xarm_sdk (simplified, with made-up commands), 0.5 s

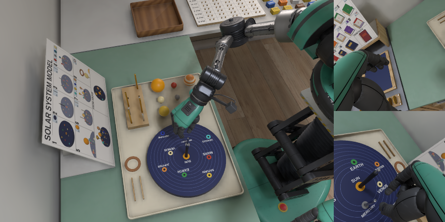R 525 -134 104, 3 2 -100, 94 33 3, 6, tips 15 31 125, 16 62 126, 7 44 74, -10 40 65, -22 39 59. L 404 252 320, 0 -1 -100, -100 -1 0, 96, tips 15 12 123, 21 -106 124, 4 -106 125, -12 -107 122, -28 -104 102. Base. Camera 717 257 911, -17 -52 -84, -94 34 -2
right.set_servo_cartesian([525.4, -133.6, 104.4, 178.0, -0.5, 109.1])
right.set_gripper_position(57)
right.move_thumb(15.2, 31.2, 124.6)
right.move_index(15.5, 61.6, 126.0)
right.move_middle(6.5, 43.7, 74.2)
right.move_ring(-9.5, 40.5, 65.5)
right.move_little(-21.6, 39.4, 59.2)
left.set_servo_cartesian([403.6, 251.8, 320.1, -179.9, -0.3, -89.4])
left.set_gripper_position(850)
left.move_thumb(15.1, 12.0, 123.1)
left.move_index(21.1, -105.7, 124.2)
left.move_middle(4.0, -106.2, 125.3)
left.move_ring(-12.5, -106.9, 121.5)
left.move_little(-28.1, -104.4, 102.2)
base.move(0.0, 0.0, 0.0)

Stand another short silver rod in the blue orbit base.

right.set_servo_cartesian([592.4, -215.7, 148.1, 178.8, -0.3, 112.5])
right.set_gripper_position(58)
right.move_thumb(15.3, 31.1, 124.5)
right.move_index(15.4, 61.7, 126.0)
right.move_middle(6.5, 43.8, 73.6)
right.move_ring(-9.5, 40.5, 65.6)
right.move_little(-21.3, 39.4, 58.4)
left.set_servo_cartesian([403.9, 251.6, 320.0, -179.9, -0.3, -89.4])
